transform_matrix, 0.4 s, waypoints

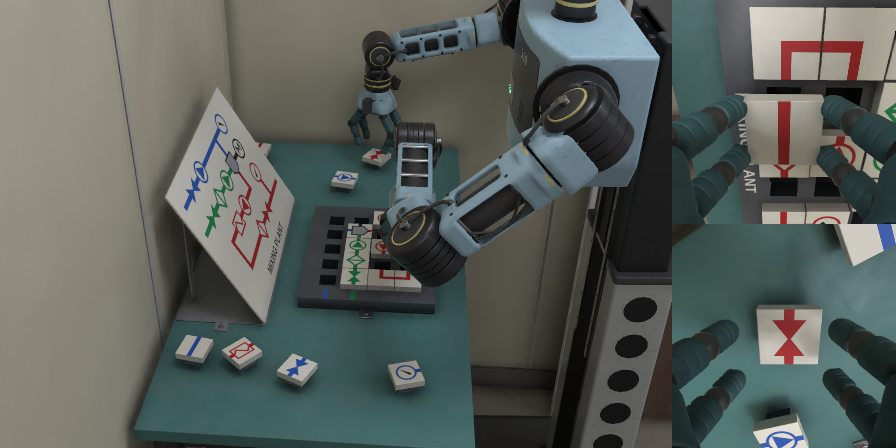R 334 -481 846, 0 0 -100, -85 53 0, 53, tips 19 -35 131, 19 35 131, -19 34 131, -19 -34 131. L 278 -55 859, 0 0 -100, 100 -7 0, 43, tips 19 29 130, 19 -29 131, -19 -29 131, -19 29 131. Base. Camera 384 1282 1808, 2 -83 -56, -100 -2 -1
right matrix: -0.528 -0.849 0.004 0.334 -0.849 0.528 -0.003 -0.481 0.001 -0.005 -1.000 0.846; gripper: 0.053; thumb: 0.019 -0.035 0.131; index: 0.019 0.035 0.131; middle: -0.019 0.034 0.131; ring: -0.019 -0.034 0.131
left matrix: 0.067 0.998 0.000 0.278 0.998 -0.067 0.003 -0.055 0.003 0.000 -1.000 0.859; gripper: 0.043; thumb: 0.019 0.029 0.130; index: 0.019 -0.029 0.131; middle: -0.019 -0.029 0.131; ring: -0.019 0.029 0.131
base: 0.000 0.000 0.000

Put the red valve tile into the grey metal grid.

right matrix: -0.515 -0.857 0.000 0.332 -0.857 0.515 -0.009 -0.478 0.008 -0.005 -1.000 0.832; index: 0.019 0.034 0.131
left matrix: 0.060 0.998 0.006 0.278 0.998 -0.060 0.003 -0.055 0.003 0.006 -1.000 0.847; gripper: 0.028; thumb: 0.019 0.014 0.126; index: 0.019 -0.004 0.123; middle: -0.019 -0.004 0.123; ring: -0.019 0.005 0.123
